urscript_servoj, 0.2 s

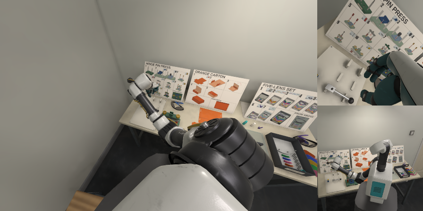R joints 24 10 90 -22 -94 51, 507 -382 204, -3 -1 -100, 50 -86 0, 23, tips 15 28 124, 24 66 125, 6 66 126, -10 40 66, -21 39 60. Torso joints 454. Base. Head -41 51. Camera 49 -54 763, 47 -42 -78, -66 -75 0
servoj([0.4253, 0.1697, 1.5722, -0.3914, -1.6460, 0.8867])
rq_move(194)
set_thumb([0.015, 0.028, 0.124])
set_index([0.024, 0.066, 0.125])
set_middle([0.006, 0.066, 0.126])
set_ring([-0.010, 0.040, 0.066])
set_little([-0.021, 0.039, 0.060])
set_torso([0.454])
set_base([0.000, 0.000, 0.0000])
set_head([-0.7227, 0.8882])

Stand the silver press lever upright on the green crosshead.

servoj([0.4112, 0.1679, 1.5506, -0.3919, -1.6144, 0.9024])
rq_move(192)
set_thumb([0.015, 0.027, 0.124])
